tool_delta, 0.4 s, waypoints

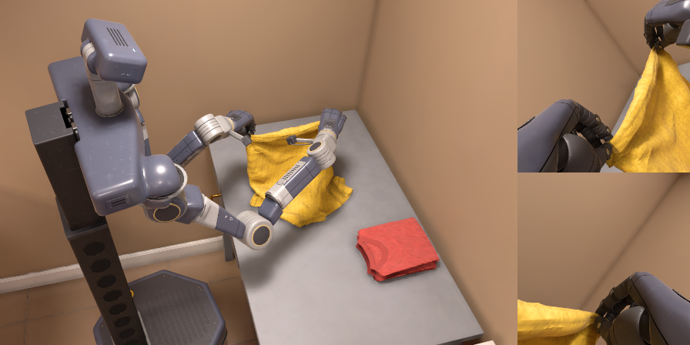R 236 1137 1299, 20 71 68, 20 -71 68, 0, tips 17 46 121, 19 59 126, 4 55 125, -12 51 122, -28 53 110. L -32 1138 1236, 18 94 29, -49 34 -80, 0, tips 16 -48 120, 23 -58 126, 4 -54 124, -13 -51 121, -28 -52 109. Base. Camera 2180, 0 73 68, 100 0 0

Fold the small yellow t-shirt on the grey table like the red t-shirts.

R492480480500500501500t502521489i500481493m501494497r500500500l500500500 L516524491501500500500t503482490i497519492m501504497r500499500l500500500 B511526500
